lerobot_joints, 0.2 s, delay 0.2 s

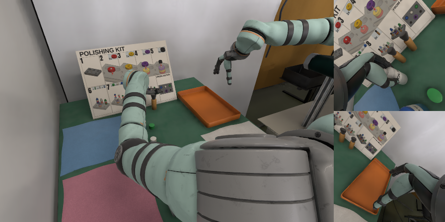R joints 96 45 -77 96 -147 90 -130, 576 -62 210, 0 0 -100, 100 0 0, 81, tips 13 -10 103, 18 89 104, 3 90 105. L joints 52 26 -11 67 45 -84 44, 674 268 62, 0 0 -100, -100 -9 0, 27, tips 13 -18 104, 18 -57 105, 4 -58 105. Torso joints 240. Base. Camera -11 349 532, 78 -25 -58, -30 -95 0
{"right_j1.pos": 95.9, "right_j2.pos": 45.2, "right_j3.pos": -77.2, "right_j4.pos": 96.2, "right_j5.pos": -146.5, "right_j6.pos": 89.9, "right_j7.pos": -129.9, "right_grip.pos": 100, "right_thumb_x.pos": 12.6, "right_thumb_y.pos": -10.3, "right_thumb_z.pos": 103.3, "right_index_x.pos": 17.8, "right_index_y.pos": 89.0, "right_index_z.pos": 104.3, "right_middle_x.pos": 3.4, "right_middle_y.pos": 89.6, "right_middle_z.pos": 105.3, "left_j1.pos": 51.7, "left_j2.pos": 26.4, "left_j3.pos": -11.5, "left_j4.pos": 66.6, "left_j5.pos": 44.6, "left_j6.pos": -83.9, "left_j7.pos": 44.5, "left_grip.pos": 33, "left_thumb_x.pos": 12.7, "left_thumb_y.pos": -18.4, "left_thumb_z.pos": 104.3, "left_index_x.pos": 17.8, "left_index_y.pos": -57.1, "left_index_z.pos": 105.5, "left_middle_x.pos": 3.5, "left_middle_y.pos": -58.4, "left_middle_z.pos": 105.5, "t1.pos": 240.1, "forward.pos": 0.0, "left.pos": 0.0, "turn_left.pos": 0.0}

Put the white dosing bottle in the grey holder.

{"right_j1.pos": 95.9, "right_j2.pos": 45.2, "right_j3.pos": -77.2, "right_j4.pos": 96.3, "right_j5.pos": -146.5, "right_j6.pos": 90.0, "right_j7.pos": -129.8, "right_grip.pos": 100, "right_thumb_x.pos": 12.6, "right_thumb_y.pos": -10.3, "right_thumb_z.pos": 103.3, "right_index_x.pos": 17.8, "right_index_y.pos": 89.0, "right_index_z.pos": 104.3, "right_middle_x.pos": 3.4, "right_middle_y.pos": 89.6, "right_middle_z.pos": 105.3, "left_j1.pos": 52.4, "left_j2.pos": 26.8, "left_j3.pos": -10.4, "left_j4.pos": 68.9, "left_j5.pos": 46.2, "left_j6.pos": -88.0, "left_j7.pos": 45.9, "left_grip.pos": 15, "left_thumb_x.pos": 13.9, "left_thumb_y.pos": -37.6, "left_thumb_z.pos": 99.3, "left_index_x.pos": 17.0, "left_index_y.pos": -44.6, "left_index_z.pos": 102.1, "left_middle_x.pos": 4.0, "left_middle_y.pos": -50.8, "left_middle_z.pos": 103.2, "t1.pos": 240.1, "forward.pos": 0.0, "left.pos": 0.0, "turn_left.pos": 0.0}
